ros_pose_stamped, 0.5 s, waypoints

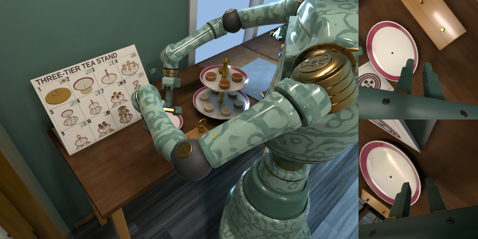R 530 -65 44, -8 41 -91, 15 -90 -42, 26. L 486 126 83, -1 -38 -92, -1 92 -38, 17. Base. Camera 181 754 752, 26 -70 -67, -94 -34 0
right_pose: {position: {x: 0.5298, y: -0.0648, z: 0.0437}, orientation: {x: -0.973, y: -0.081, z: 0.022, w: 0.213}}
right_gripper: {position: 0.0258}
left_pose: {position: {x: 0.4857, y: 0.1260, z: 0.0833}, orientation: {x: 0.006, y: -0.981, z: 0.196, w: 0.006}}
left_gripper: {position: 0.0168}
base: {forward: 0.0000, left: 0.0000, turn_left: 0.000}

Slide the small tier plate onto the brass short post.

right_pose: {position: {x: 0.5297, y: -0.0645, z: 0.0437}, orientation: {x: -0.973, y: -0.081, z: 0.022, w: 0.213}}
right_gripper: {position: 0.0198}
left_pose: {position: {x: 0.4975, y: 0.1096, z: 0.0451}, orientation: {x: 0.085, y: -0.973, z: 0.212, w: -0.015}}
